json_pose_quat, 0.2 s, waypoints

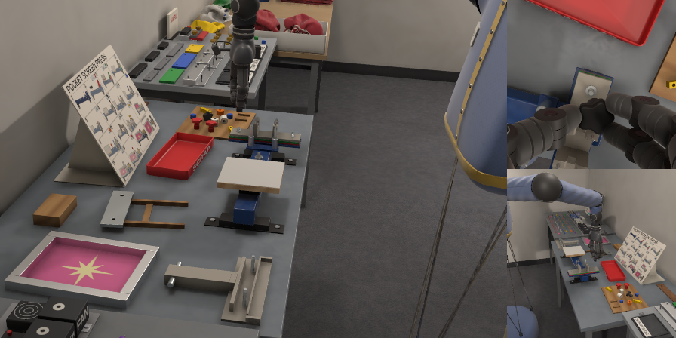R 677 -446 180, 1 1 -100, 20 -98 0, 20, tips 0 -20 176, 15 22 178, -15 22 177. Base. Camera 476 1348 801, 8 -90 -42, -99 -11 5
{"arm": {"position": [0.677, -0.446, 0.180], "rotation": [0.002, -0.995, -0.099, -0.003], "gripper": 0.020, "thumb": [0.000, -0.020, 0.176], "index": [0.015, 0.022, 0.178], "middle": [-0.015, 0.022, 0.177]}, "base": [0.000, 0.000, 0.000]}

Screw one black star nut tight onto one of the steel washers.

{"arm": {"position": [0.676, -0.443, 0.173], "rotation": [0.005, -0.995, -0.103, -0.002], "gripper": 0.005, "thumb": [0.000, -0.003, 0.169], "index": [0.015, 0.007, 0.173], "middle": [-0.015, 0.008, 0.173]}, "base": [0.000, 0.000, 0.001]}
